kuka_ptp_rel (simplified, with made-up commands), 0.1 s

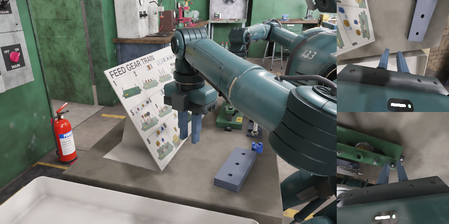R joints 111 64 -99 135 -77 90 -139, 315 -223 941, 0 0 -100, 49 -87 0, 22. L joints 108 67 -91 117 -76 101 -60, 380 289 987, -1 0 -100, -93 37 1, 22. Torso joints 318. Base. Camera 260 812 1274, 29 -88 -39, -95 -30 -2

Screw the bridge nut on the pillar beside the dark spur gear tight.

; hold
